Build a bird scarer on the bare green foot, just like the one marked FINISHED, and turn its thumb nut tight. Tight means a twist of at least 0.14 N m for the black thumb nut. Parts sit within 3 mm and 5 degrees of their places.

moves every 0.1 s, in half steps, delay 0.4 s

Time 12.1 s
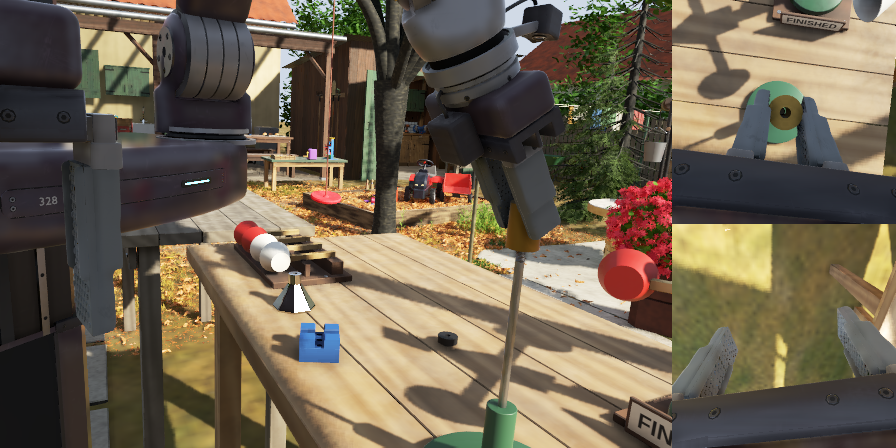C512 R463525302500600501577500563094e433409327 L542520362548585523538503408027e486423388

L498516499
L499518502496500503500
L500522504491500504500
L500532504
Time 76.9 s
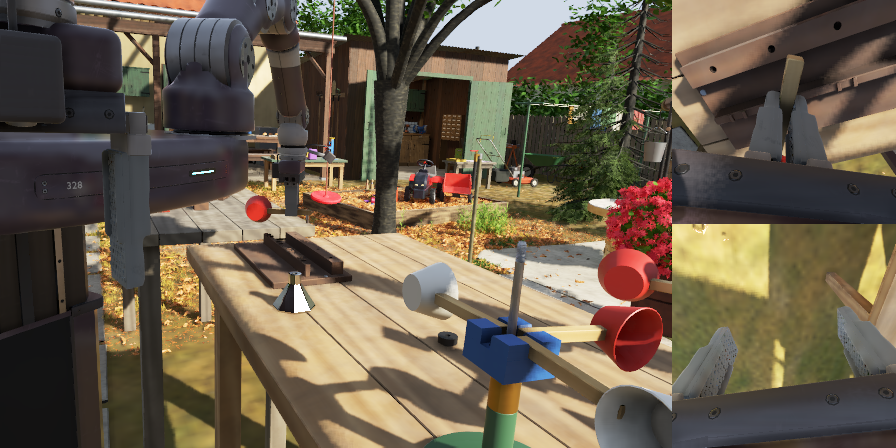C512 R460525317500600500577500563094e430410342 L479557553502600501478501402011e469445508

L545470387497582498500
L544470389498580499500
L542470388497580501500
L541470390497582501500
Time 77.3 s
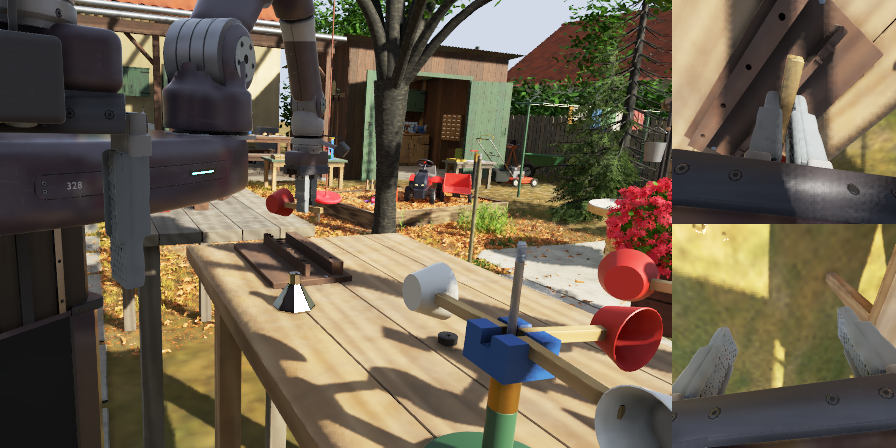C512 R461525317500600500577500563094e430410342 L489550530501600500427501432011e475432496

L539472393498582499500
L538472395497580498500
L537472397496582500500
L538474400497582501500
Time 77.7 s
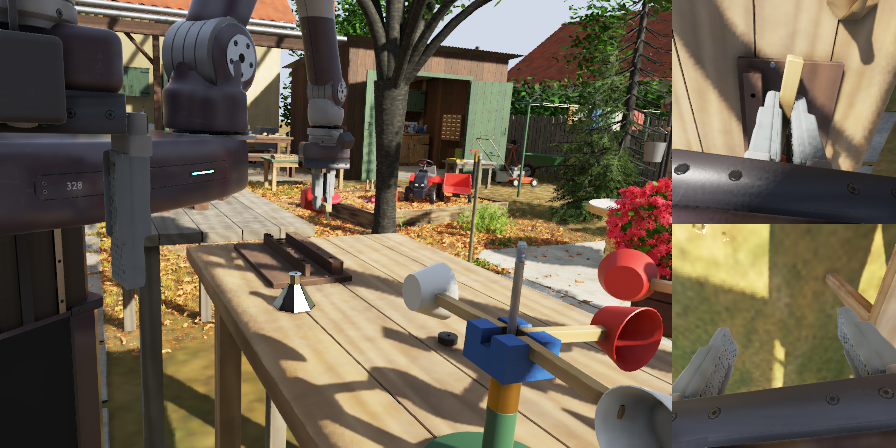C512 R461525317500600501577500563094e430410342 L499544504500600499400499492011e481424481

L537474401498580499500
L535476400498580499500
L534478402497582498500
L533478404496582500500
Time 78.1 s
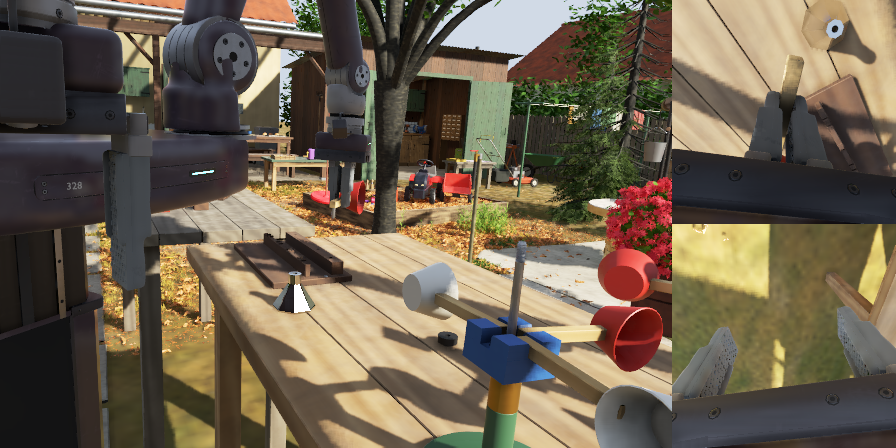C512 R461525316500600501577500563094e430410342 L507538482498600499413499550011e485418466

L533478404497582501500
L531480400497582501500
L529484399496580500500
L528486401497580498500
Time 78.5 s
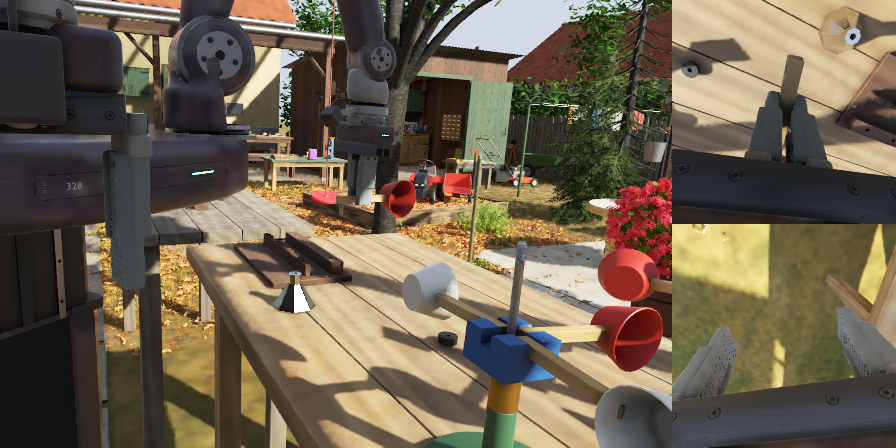C512 R461525316500600501577500563094e430410342 L513534464498600500450499586011e486414452

L526486400498582499500
L523488398497582501500
L519490396497580501500
L517492395496580500500
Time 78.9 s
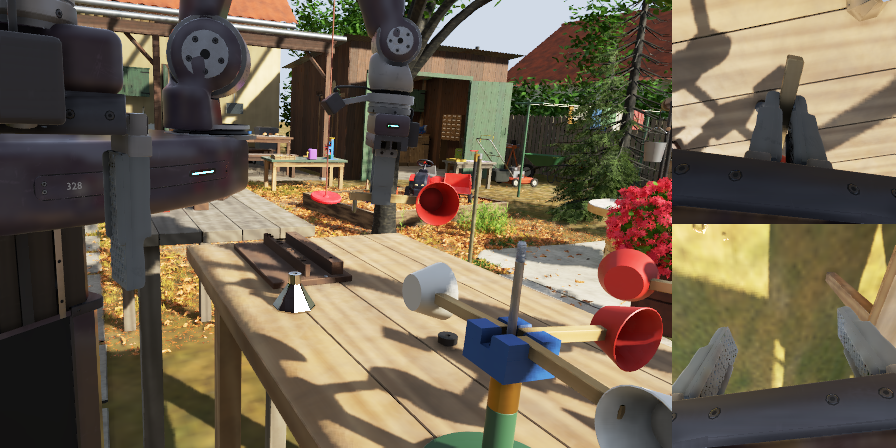C512 R461525316500600501577500563094e430410342 L520530443497600501507499600011e486413441

L515494396496582500500
L510496396497582501500
L508498395497582501500
L505500397497580501500
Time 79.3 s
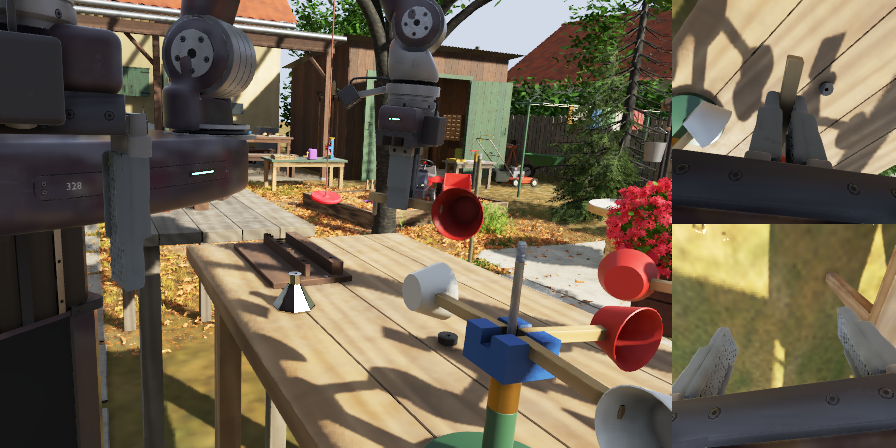C512 R461525316500600501577500563094e430410342 L524528422498600503562499578011e488414431

L501504400497580501500
L500506402496582500500
L498506405496582500500
L494508408498582499500
